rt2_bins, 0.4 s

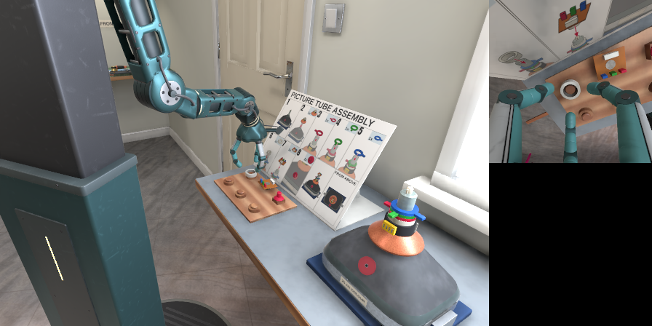R 439 -131 61, 0 0 -100, -99 12 0, 61, tips 0 -39 152, 34 19 153, -33 19 152. Base. Camera -409 -443 523, 83 33 -45, 37 -93 0

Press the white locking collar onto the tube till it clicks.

0 128 128 115 128 128 128 168 128 131 128 122 125 128 131 126 128 128 128 128
